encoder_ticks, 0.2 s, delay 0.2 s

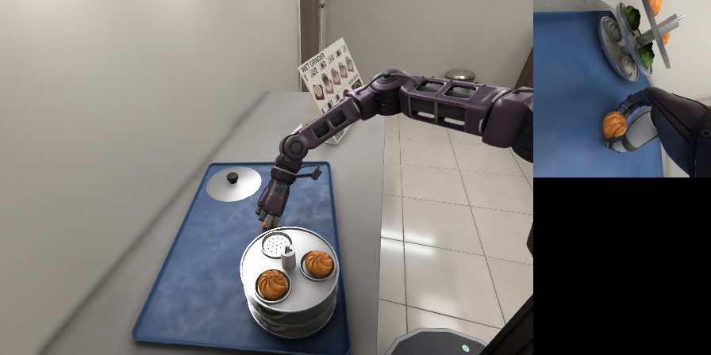R joints 86 58 -107 84 124 -36 -80, 553 -239 22, 32 -4 -95, 21 98 3, 40, tips 12 11 105, 21 63 106, 6 63 106, -8 34 56, -18 33 50. Torso joints 610. Base. Camera 486 258 555, 10 -79 -61, -99 -6 -9
3031,2713,832,3006,3462,1634,1139,40,12,11,105,21,63,106,6,63,106,-8,34,56,-18,33,50,610,0,0,2048

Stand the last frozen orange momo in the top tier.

3034,2712,833,3006,3462,1630,1141,23,13,22,103,19,60,105,6,59,104,-8,34,52,-17,34,47,610,0,0,2048
